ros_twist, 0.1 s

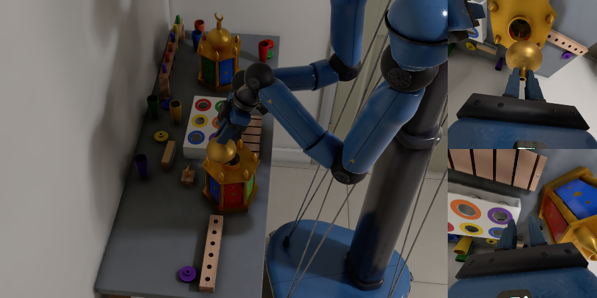R 392 -173 112, 24 3 -97, -18 98 -1, 27. L 428 -22 282, 42 -2 -91, 5 100 0, 16. Base. Camera 592 1054 1404, -11 -67 -73, -99 16 0

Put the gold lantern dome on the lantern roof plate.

right_twist: {linear: {x: 0.000, y: 0.000, z: 0.000}, angular: {x: 0.00, y: 0.00, z: 0.00}}
right_gripper: {position: 0.027}
left_twist: {linear: {x: -0.072, y: -0.038, z: -0.061}, angular: {x: 0.00, y: 0.00, z: 0.00}}
left_gripper: {position: 0.000}
cmd_vel: {linear: {x: 0.000, y: 0.000}, angular: {z: 0.00}}
